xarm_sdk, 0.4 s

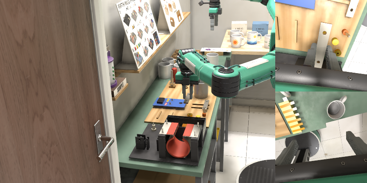R 516 -397 307, 0 0 -100, 0 -100 0, 110. L 501 303 123, 0 0 -100, -100 -9 0, 21. Base. Camera 69 1851 849, 38 -84 -39, -92 -38 -7
right.set_servo_cartesian([516.5, -397.1, 307.1, -179.9, 0.1, 0.0])
right.set_gripper_position(850)
left.set_servo_cartesian([501.1, 303.4, 122.9, -180.0, -0.2, -84.9])
left.set_gripper_position(165)
base.move(0.0, 0.0, 0.0)

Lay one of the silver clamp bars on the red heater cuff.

right.set_servo_cartesian([516.4, -397.2, 306.6, -180.0, 0.0, 0.0])
left.set_servo_cartesian([504.4, 417.0, 152.5, -180.0, 0.1, -84.8])
left.set_gripper_position(0)
